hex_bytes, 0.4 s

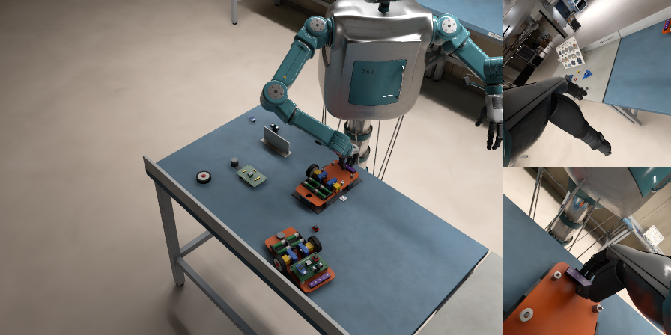R 369 1339 1405, 1 100 1, 74 -1 68, 20, tips 15 30 124, 24 65 125, 7 65 125. L 772 1062 1261, 0 100 0, -4 0 100, 96, tips 15 12 123, 21 -106 124, 4 -106 125. Base. Camera 1389, 0 69 72, 100 0 0

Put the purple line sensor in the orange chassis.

80280376E800800800C3A80B7EF800800800800800800800800800800800800800000800800800800800800800800800800800800
